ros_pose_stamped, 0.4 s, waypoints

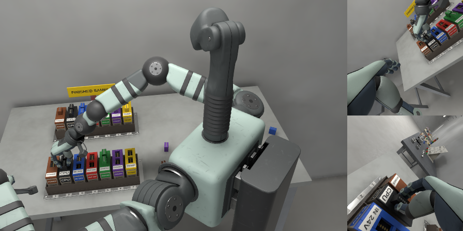R 551 148 954, 2 1 -100, 78 63 2, 9, tips 11 28 104, 20 48 105, 6 50 104, -8 36 47. L 451 379 1075, 1 0 -100, -87 50 -1, 81, tips 13 27 93, 18 -105 93, 4 -106 95, -11 -106 91. Base. Camera -253 590 1873, 45 -62 -64, -81 -59 0
right_pose: {position: {x: 0.5512, y: 0.1483, z: 0.9538}, orientation: {x: 0.431, y: 0.902, z: 0.010, w: 0.007}}
right_gripper: {position: 0.0089}
right_thumb: {thumb_x: 0.0114, thumb_y: 0.0275, thumb_z: 0.1041}
right_index: {index_x: 0.0204, index_y: 0.0480, index_z: 0.1054}
right_middle: {middle_x: 0.0062, middle_y: 0.0501, middle_z: 0.1040}
right_ring: {ring_x: -0.0082, ring_y: 0.0364, ring_z: 0.0470}
left_pose: {position: {x: 0.4514, y: 0.3786, z: 1.0747}, orientation: {x: -0.501, y: 0.866, z: -0.003, w: 0.002}}
left_gripper: {position: 0.0806}
left_thumb: {thumb_x: 0.0132, thumb_y: 0.0273, thumb_z: 0.0927}
left_index: {index_x: 0.0177, index_y: -0.1055, index_z: 0.0931}
left_middle: {middle_x: 0.0037, middle_y: -0.1060, middle_z: 0.0949}
left_ring: {ring_x: -0.0109, ring_y: -0.1063, ring_z: 0.0913}
base: {forward: 0.0000, left: 0.0000, turn_left: 0.000}

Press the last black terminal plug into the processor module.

right_pose: {position: {x: 0.5510, y: 0.1479, z: 0.9481}, orientation: {x: 0.429, y: 0.903, z: 0.003, w: 0.005}}
right_gripper: {position: 0.0000}
right_thumb: {thumb_x: 0.0133, thumb_y: 0.0413, thumb_z: 0.0987}
right_index: {index_x: 0.0189, index_y: 0.0412, index_z: 0.1033}
right_middle: {middle_x: 0.0052, middle_y: 0.0439, middle_z: 0.1013}
right_ring: {ring_x: -0.0082, ring_y: 0.0366, ring_z: 0.0466}
left_pose: {position: {x: 0.4540, y: 0.3798, z: 1.0731}, orientation: {x: -0.501, y: 0.866, z: -0.003, w: 0.001}}
left_thumb: {thumb_x: 0.0130, thumb_y: 0.0273, thumb_z: 0.0921}
left_index: {index_x: 0.0177, index_y: -0.1060, index_z: 0.0931}
left_middle: {middle_x: 0.0037, middle_y: -0.1061, middle_z: 0.0948}
left_ring: {ring_x: -0.0108, ring_y: -0.1064, ring_z: 0.0912}
base: {forward: 0.0000, left: 0.0001, turn_left: 0.000}
